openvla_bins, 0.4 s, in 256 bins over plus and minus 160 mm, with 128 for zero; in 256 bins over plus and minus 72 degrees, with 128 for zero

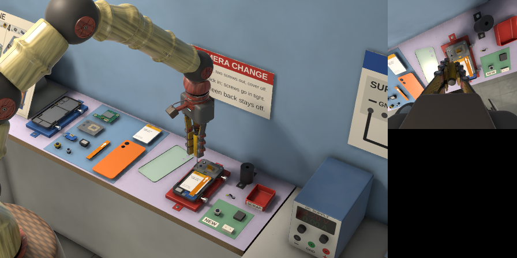R 9 56 1817, 0 78 63, 59 50 -63, 15. Camera 1280, 0 -78 -62

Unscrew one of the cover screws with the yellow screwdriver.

127 128 128 127 60 73 0
